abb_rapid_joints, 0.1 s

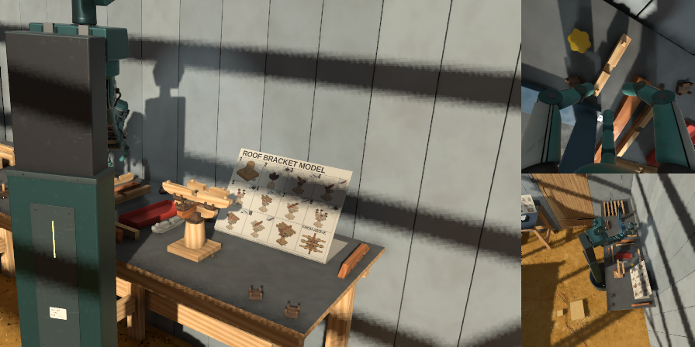R joints -17 49 61 23 -77 135, 652 202 116, 9 -6 -99, -49 -87 0, 50, tips 0 -33 152, 29 17 152, -29 17 153. Torso joints 592. Base. Camera -1252 -631 696, 95 11 -29, 13 -99 7
MoveAbsJ [-16.6,49.0,60.9,23.4,-77.1,135.0], vmax, fine, tool0;
g_MoveTo 49.8;
Set_thumb [0.0,-33.0,152.5];
Set_index [28.7,16.6,152.3];
Set_middle [-29.0,16.7,152.7];
Set_torso [591.9];
Set_base [0.0,0.0,0.0];

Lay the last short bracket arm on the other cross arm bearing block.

MoveAbsJ [-16.6,48.8,60.1,23.5,-76.2,134.7], vmax, fine, tool0;
g_MoveTo 50.2;
Set_thumb [0.0,-33.1,152.4];
Set_index [29.3,16.7,152.2];
Set_middle [-29.1,16.7,152.7];
Set_base [0.1,0.0,0.0];
